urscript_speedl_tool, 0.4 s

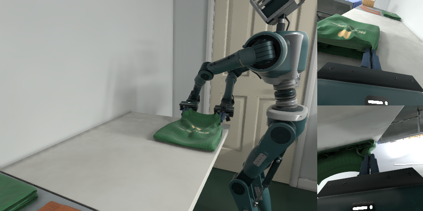R 346 373 1133, -43 30 -85, 89 0 -45, 5. L 151 368 1234, -42 29 -86, -90 0 44, 5. Base. Camera 1226, 0 24 97, 100 1 0

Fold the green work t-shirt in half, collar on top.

speedl(in_tool([0.003, 0.000, -0.001, 0.00, 0.00, 0.00]), a=5) # right
rq_move(255) # right
speedl(in_tool([-0.004, 0.000, -0.002, -0.01, 0.02, 0.00]), a=5) # left
rq_move(239) # left
set_base([0.000, 0.000, 0.000])
